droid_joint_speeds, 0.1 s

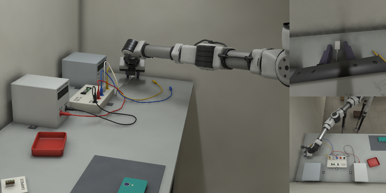R joints 42 80 -83 28 -143 64 69, 913 -481 16, 21 -67 -71, -95 -32 2, 34. Torso joints 648. Camera 303 1064 524, 31 -89 -34, -93 -35 6

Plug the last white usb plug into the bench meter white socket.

[0.00, 0.00, 0.00, 0.00, 0.00, 0.00, 0.00, 1.00, 0.000]
